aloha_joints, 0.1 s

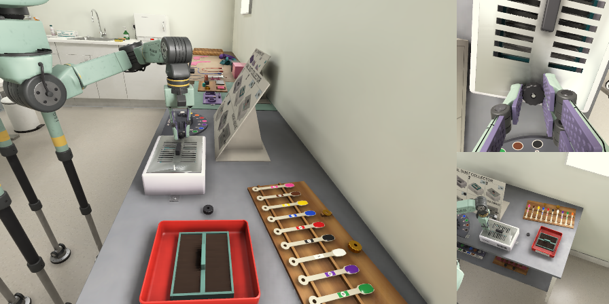R joints -70 99 75 119 75 98 17, 627 61 94, 0 -1 -100, -93 -36 0, 23. Torso joints 597. Base. Camera 828 -601 415, -5 86 -50, 99 9 5
[-1.217, 1.723, 1.314, 2.085, 1.308, 1.709, 0.300, 0.19, 0.597, 0.000, 0.000, 0.000]

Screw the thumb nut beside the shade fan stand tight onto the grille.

[-1.220, 1.725, 1.315, 2.085, 1.305, 1.708, 0.748, 0.00, 0.597, 0.000, 0.000, 0.000]
